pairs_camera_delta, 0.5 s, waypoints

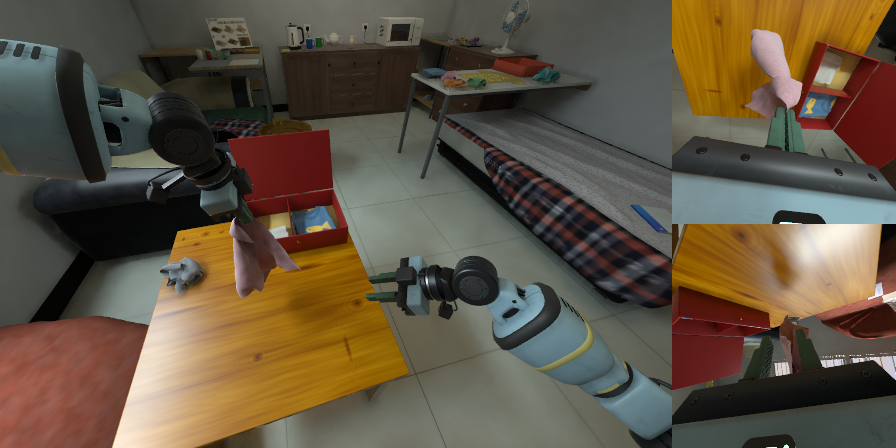R 87 150 523, -78 24 58, -25 73 -64, 33. L -190 -16 471, 7 51 86, -25 -82 51, 2. Base. Head 0 45. Camera 1233, 0 -71 -71

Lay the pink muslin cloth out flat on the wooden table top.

R: position x=-109 y=-28 z=+18 rotation rx=+6.6 ry=-23.0 rz=+24.4 | L: position x=+0 y=+0 z=+0 grip=-1 | base forward=+0 left=+0 turn_left=+0.0 | head pan=+0.1 tilt=+0.0
